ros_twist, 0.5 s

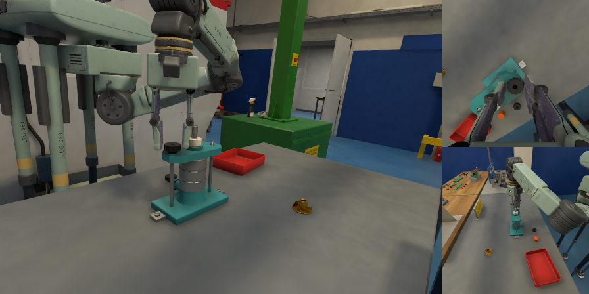R 612 -204 160, 0 0 -100, -80 -60 0, 37. Base. Camera 899 -558 273, -44 86 -27, 88 47 7

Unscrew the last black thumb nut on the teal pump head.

twist: {linear: {x: -0.001, y: 0.000, z: 0.000}, angular: {x: 0.00, y: 0.00, z: -1.95}}
gripper: {position: 0.037}
cmd_vel: {linear: {x: 0.000, y: 0.000}, angular: {z: 0.000}}
